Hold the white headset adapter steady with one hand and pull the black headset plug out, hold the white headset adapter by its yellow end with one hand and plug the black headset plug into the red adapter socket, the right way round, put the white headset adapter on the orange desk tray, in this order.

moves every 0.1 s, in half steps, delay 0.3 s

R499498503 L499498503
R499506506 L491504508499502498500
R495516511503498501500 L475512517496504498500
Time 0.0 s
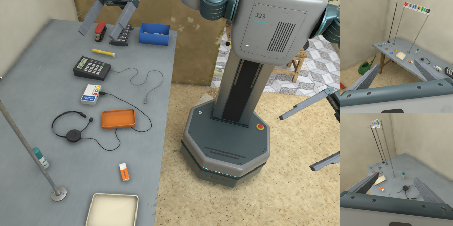C548 R455604417459546421422527556128e463591551 L587623339414540469453459578128e717638373

R491536518506496501500 L449524532494508494500
R483556528509492503460 L424538548490514492460
R477576537512490504460 L401548561488518489460
R472590545512488504460e540488553 L388554570487520487460
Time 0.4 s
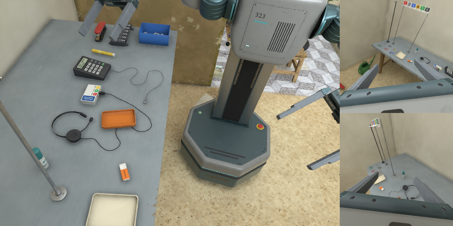C548 R455606418459547421421526556128e464591553 L584625341414541470454461579128e715639372

R470598549515488504482 L382558575486520486460
R470602552515488504500 L380560576486520486460
R470604552515486504500 L378560577486520486500e377524479
R471604553515484504500 L379562574486522486500e376524484
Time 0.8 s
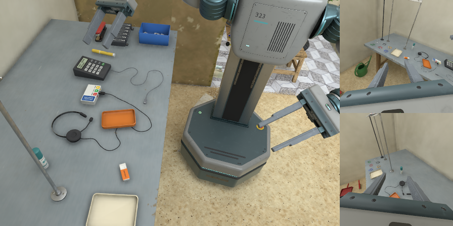C548 R451619424463551422418521553070e470588561 L568633351414545476460469586048e701642368

R469604554517484503500 L378562577486522486500
R470604556518484505500e518472509 L380562576486522486500
R472604555518482505500e512468499 L380560576484522487500
R470602556516480506500e507462488 L380560576484522487500
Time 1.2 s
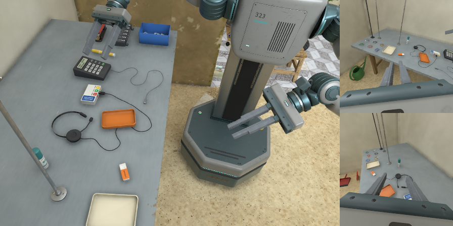C548 R446635431468556424413514548070e476585567 L549643362415550482468479592018e682646365

R474594551515480504500e501450480 L391556571487520487500
R478580546512480504500e496446469 L406548561488516489500
R483566540511482502500e492440460 L421542551489514491500
R481556537508486504500e488424438 L431536544490512492500
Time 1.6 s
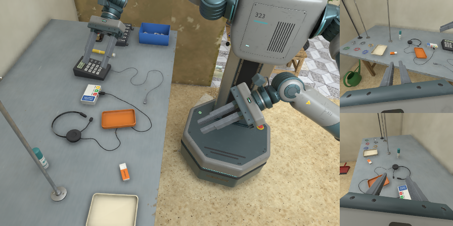C548 R441651439474562426408508539070e478579567 L530652373417555487478488597018e663647365

R479546533508488504500e486408418 L439532538493510493500
R486544529508486504500e481412407 L446528531494508494500
R492540527508484502500e479434415 L450526526495508496500
R497540524507484500500e479458430 L452526525495508496500
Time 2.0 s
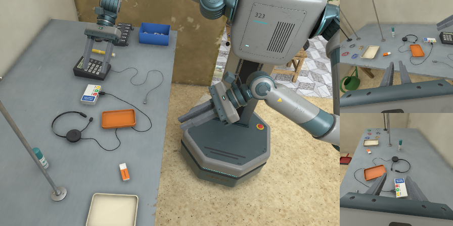C548 R438661445479565427405505532070e477567559 L518659381419558490484495599018e650648366

R495540528506484501500e477476441 L447530526495508496500
R491550533508482502500 L430544525495508496500
R487556538509480503500 L415556521495506496500
R486554536508482502500 L412562513
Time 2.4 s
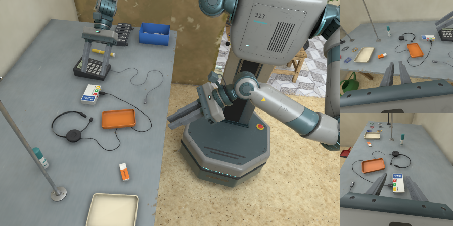C548 R436668449484568428403503524070e474558548 L510663385420560492488498599018e642648368

R490544528506486501500 L426554504
R495528521504490502500 L450538500
R498516516504494502500 L471522500
L487512499
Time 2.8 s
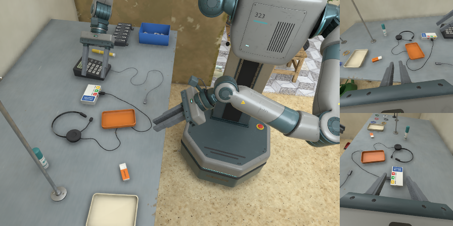C548 R433677454491571430401501514070e470558539 L496673387422562493491500600018e631649373

L494504502
L498500501500500500500
hold
hold
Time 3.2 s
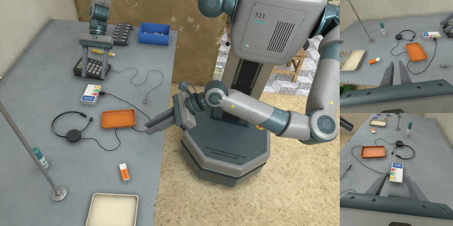C548 R433678456492572431401500512070e469558538 L493676386421561493491500600018e628650375

hold
hold
hold
R504496502 L504496502
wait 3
R503500501
R501514494
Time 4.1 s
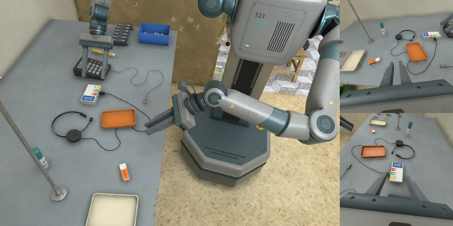C548 R433678456492572431401500512070e469558538 L493675387421562493491500600018e628650375

R499530488
R497548481500498500500
R496556476
R498550475
R497538478
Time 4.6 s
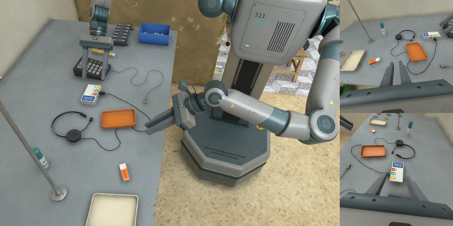C548 R433681455492572431401500512070e467562539 L493675387421562493491500600018e628650375

R500520486
R502508492
hold
R503500501498500501460
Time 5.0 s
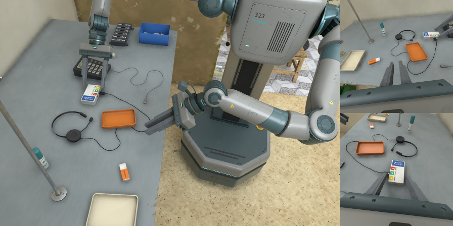C548 R432689451493572431401500511070e463570538 L493675387422562493491500600018e628650375

R503500501498500501460
R503500501500500500460
R501500502500500500490
R503496501500500500490
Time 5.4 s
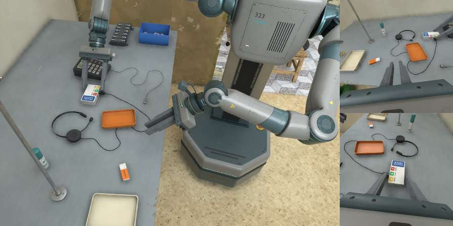C548 R432690450492572431401500511055e463571539 L493675387421562493491500600018e628650375

R503482501500500500490e502486489
R505462497e509464482
R508430490e520436472
R513406479500498500500e529416464
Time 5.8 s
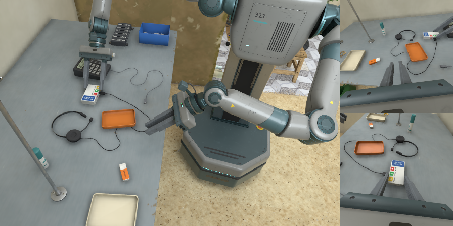C548 R432690450492572431401500511055e463571539 L493675387421562493491500600018e628650375

R523398458498496501500e529414457
R536404435498492501500e523424448
R548428410498490501500 L503498501
R556452390499490498500
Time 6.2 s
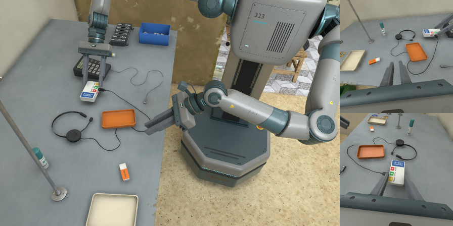C548 R433680449492572431401500511055e467559534 L493675387421562493491500600018e628650375

R563474378499488498500
R564486373499488498500
R566492372498488501500
R566492369498488501500
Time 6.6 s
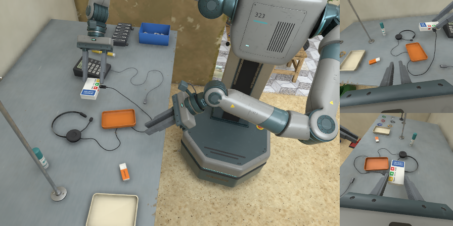C548 R440669435496572431400500506055e468553526 L493675387421562493491500600018e628650375

R566494369498488501500
R566494369497488499500
R564502373497488499500
R561512379497490499500 L501500502
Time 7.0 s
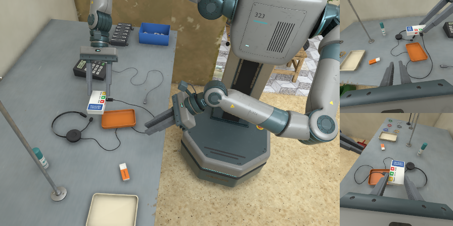C548 R451668412501572431400500499055e462557516 L493675387422562493491500600018e628650375

R551538401497492499500 L491508501e489510509
R542564426497494499500e452610453 L480518499
R525584454497496499500e449630479 L464532497
R513590477e455632494 L455538497e465500516
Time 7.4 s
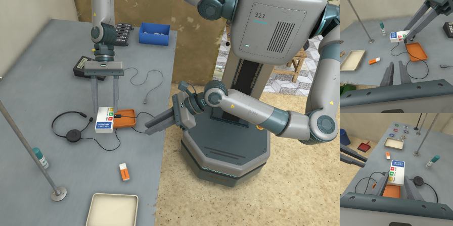C548 R460670392505572431400500493055e458563502 L493676387422562493491500600018e627650375

R506578491e468610500 L457536497e466488513
R503560498e478582500 L467528498e473482506
R501536502e487552499 L480518499
R501520502e493528497 L490510499
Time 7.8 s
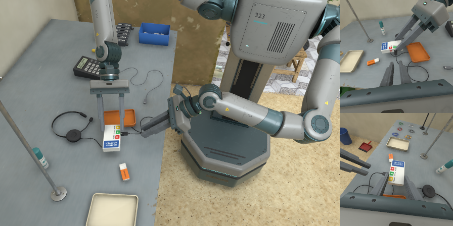C548 R463682386507572431400500491055e451582499 L487680386422562493491500600018e623651378

Re497514495
hold
hold
L501498502
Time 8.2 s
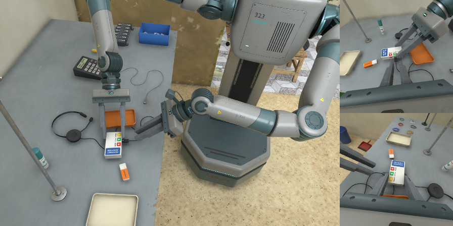C548 R463689386506572431400500491055e449588500 L484684386422562493491500600018e620650378

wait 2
L490508499500502500500e487484499
L478518496e477474501
L467526493e467476508
L463528496e461486517
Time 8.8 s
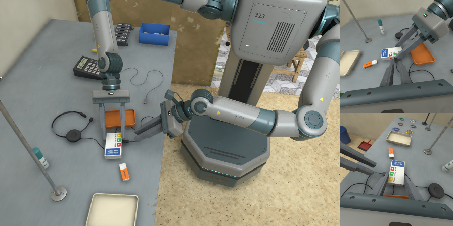C548 R463689386506572431400500491055e449589500 L483684385421562493491500600018e620649378

L467526498e466492518
L473520499e470490516
Le480490509
L493504500498500501500
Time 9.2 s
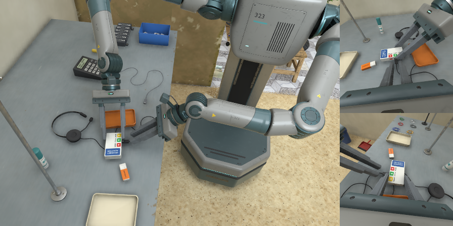C548 R463689386506572431400500491055e449588500 L478688385422562494492500600018e615646380

hold
L501498502498500501481
hold
L501498502500500500500
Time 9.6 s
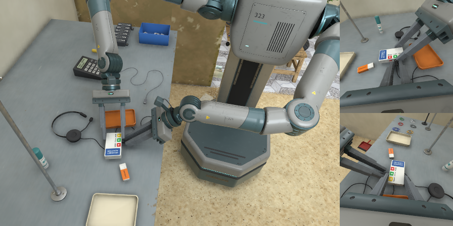C548 R463689386506572431400500491055e449589500 L475691384421561494492500600018e613645381

hold
L504498502
L508498502
L514498503
L521498503
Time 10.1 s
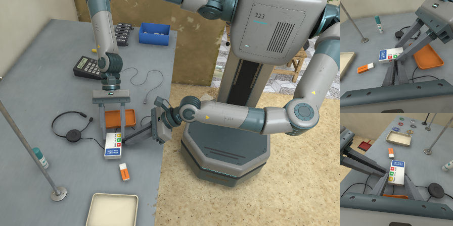C548 R463689386506572431400500491055e449589500 L475691384421561494492500600011e613645381

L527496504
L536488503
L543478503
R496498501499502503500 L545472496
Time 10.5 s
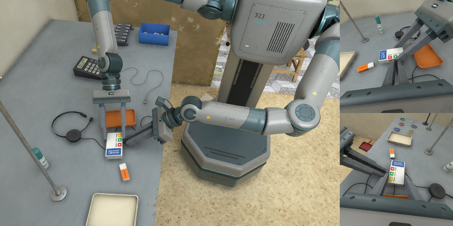C548 R464689386508572431401501490055e449588499 L477690384421561493492500600011e615646380

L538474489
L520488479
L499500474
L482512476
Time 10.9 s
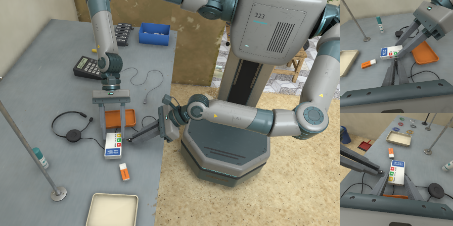C548 R463689386506572431400500491055e449589500 L483687384421561493492500600012e620645376

L473520482
L476518490
L482514495
L490506499
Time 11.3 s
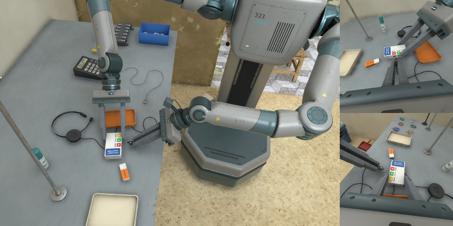C548 R463689386507572431400500491055e449589500 L481688380421562494492500600011e619643376

L494502499
hold
hold
L501498502
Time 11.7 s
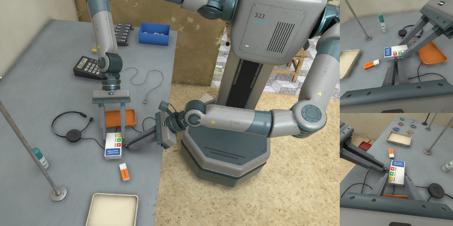C548 R463689386507572431400500491055e449588500 L479690379421562494492500600011e617644378

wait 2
L498498501
L497498502
L492496503
R504498502 L491496501
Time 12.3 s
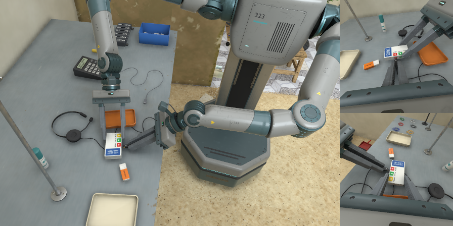C548 R463689386507572431400500491055e449588500 L478691379421562494492500600011e616644378

R509496503500498500500 L489496502
R514496503501494497500 L488496501e484486506
R519498504499492496500 L486496500e480482506
R524498503501490494500 L483496499e477476506
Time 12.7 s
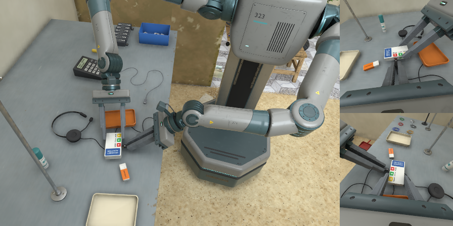C548 R463689386506572431400500491055e449589500 L477691379422562494492500600011e615643379

Le480482506
hold
R513498501501496497500 L494498502
R503498501500500500500 L499496503
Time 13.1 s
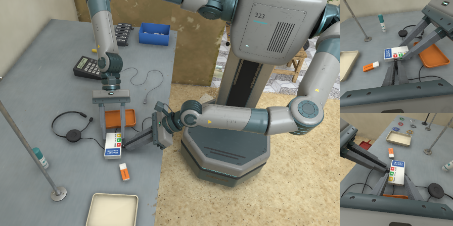C548 R463689386506572431400500491055e449588500 L476691379422562494492500600011e613640379

R501498502 L502496503
R501498502498500501500 L505496504
hold
hold
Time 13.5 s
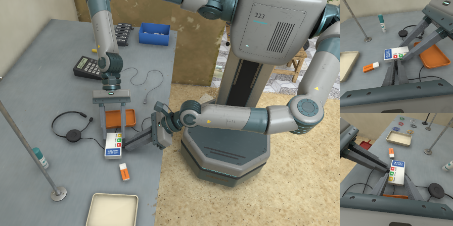C548 R463689386507572431400500491055e449588500 L476691379422562494492500600011e613640378

L505496504
hold
hold
L504496502500502500513
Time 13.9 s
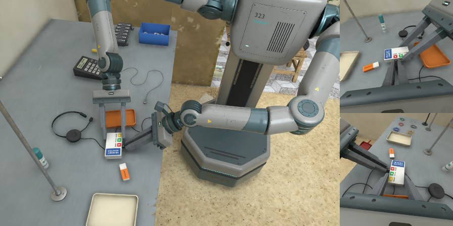C548 R463689386507571430400500491055e449589500 L476691379422562493492500600011e613640378

hold
hold
R501498502500500500500
L506496501
L516484502
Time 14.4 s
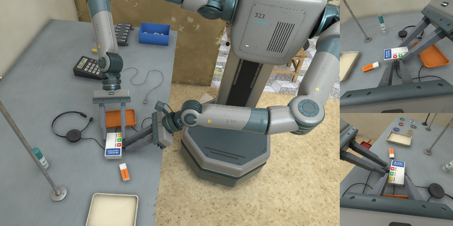C548 R463689386506572430400500491055e449589500 L476690379422562494492500600024e614640378

R501496502 L531470503
R501480502 L552452502
R501462502500502500500 L572440503
R503438505500508500500e509462511 L597434498
